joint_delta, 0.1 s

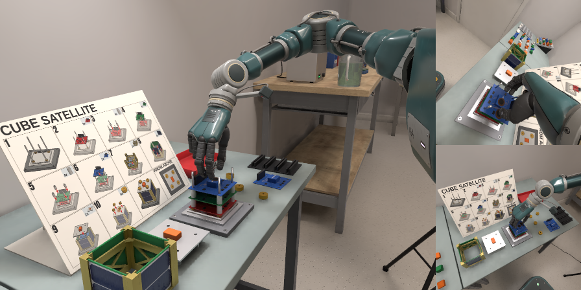R joints 110 53 -122 110 120 -39 -39, 481 -95 119, 1 1 -100, 22 98 1, 40, tips 15 19 124, 24 74 125, 6 74 126, -10 40 66, -22 39 60. Torso joints 630. Base. Camera 269 620 420, 26 -91 -31, -96 -27 -1

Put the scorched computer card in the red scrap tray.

R492497499498496507499501t500499500i500499500m500500500r500500500l500500500 B500500500
